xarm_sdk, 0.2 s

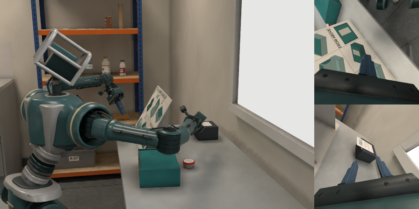R 617 -282 932, 81 51 -28, 51 -38 77, 50. L 463 109 953, 3 -59 -81, 11 80 -58, 0. Base. Camera -695 -1356 1414, 68 70 -22, 72 -70 -1
right.set_servo_cartesian([617.2, -281.7, 932.2, 110.3, -34.7, 110.6])
right.set_gripper_position(387)
left.set_servo_cartesian([463.1, 108.8, 952.7, -144.1, 5.0, 175.6])
left.set_gripper_position(0)
base.move(0.0, 0.0, 0.0)

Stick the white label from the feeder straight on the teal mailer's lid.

right.set_servo_cartesian([652.7, -248.6, 910.5, 110.2, -34.6, 110.4])
left.set_servo_cartesian([463.2, 108.8, 952.9, -144.0, 5.0, 175.6])
left.set_gripper_position(1)
